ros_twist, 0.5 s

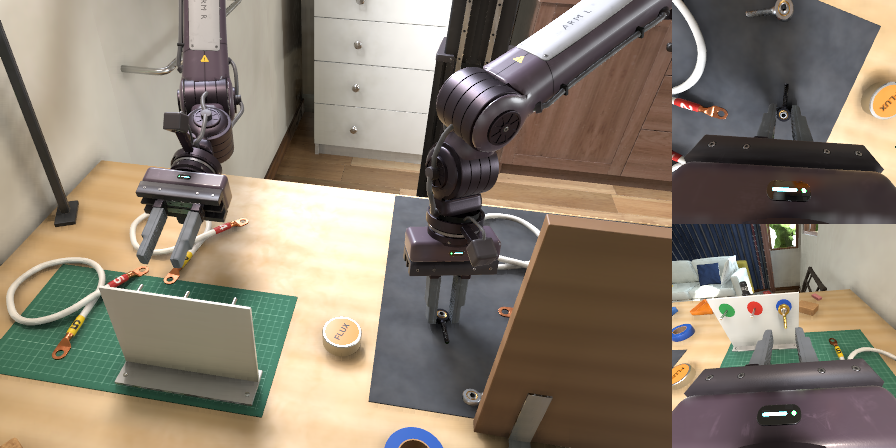R 697 -300 109, 95 16 -25, 17 -99 1, 32. L 593 47 16, 20 8 -98, 35 -94 0, 20. Camera 1093 41 555, -74 -22 -63, -30 95 2

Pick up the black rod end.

right_twist: {linear: {x: 0.000, y: 0.000, z: 0.000}, angular: {x: 0.00, y: 0.00, z: 0.00}}
right_gripper: {position: 0.032}
left_twist: {linear: {x: -0.001, y: 0.002, z: 0.083}, angular: {x: 0.00, y: 0.00, z: 0.00}}
left_gripper: {position: 0.000}
